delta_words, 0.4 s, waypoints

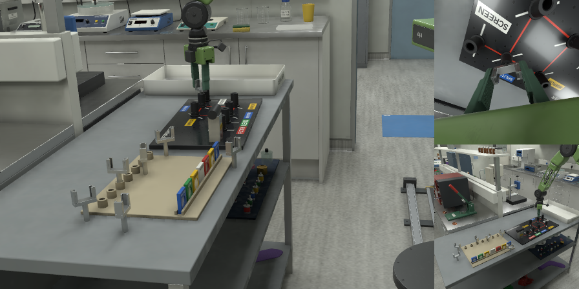R -78 466 1982, 0 100 0, 57 0 -82, 47. Base. Camera 546, -2 32 95, 100 6 0

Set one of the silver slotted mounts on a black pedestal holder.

R down 1 open 14 B500500500
